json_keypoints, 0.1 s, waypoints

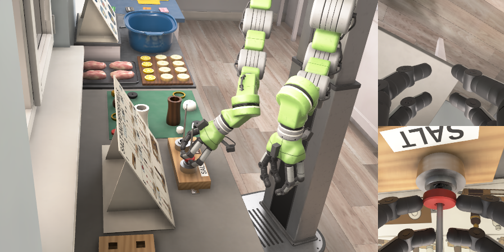R 512 191 79, 60 -27 -76, 38 92 -3, 31, tips 18 -24 132, 18 22 131, -18 13 128, -18 -13 128. L 384 502 177, 0 0 -100, -26 97 0, 21, tips 18 18 147, 18 -18 147, -18 -18 146, -18 18 147. Base. Camera 994 1253 887, -36 -78 -51, -92 37 8
{"right": {"points": [440.2, 223.7, 170.4, 502.0, 168.0, 80.2, 521.4, 214.9, 78.8], "thumb": [18.4, -24.5, 131.5], "index": [18.4, 22.3, 130.9], "middle": [-18.4, 13.2, 127.9], "ring": [-18.4, -13.2, 128.3]}, "left": {"points": [384.1, 502.0, 297.2, 378.2, 521.8, 177.3, 388.9, 482.4, 177.2], "thumb": [18.3, 18.5, 146.6], "index": [18.4, -18.4, 146.9], "middle": [-18.4, -17.9, 146.4], "ring": [-18.4, 18.1, 146.6]}, "base": [0.0, 0.0, 0.000]}

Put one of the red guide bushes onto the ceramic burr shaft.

{"right": {"points": [424.6, 227.8, 183.7, 486.4, 171.2, 93.4, 507.5, 222.4, 92.9], "thumb": [18.4, -28.1, 131.5], "index": [18.4, 25.8, 130.9], "middle": [-18.4, 18.3, 128.4], "ring": [-18.4, -18.8, 128.8]}, "left": {"points": [384.5, 501.7, 296.9, 378.4, 522.2, 177.0, 389.4, 481.6, 176.8], "thumb": [18.3, 19.3, 147.1], "index": [18.4, -18.8, 146.2], "middle": [-18.4, -17.3, 146.4], "ring": [-18.4, 17.9, 146.6]}, "base": [0.1, -0.5, 0.001]}
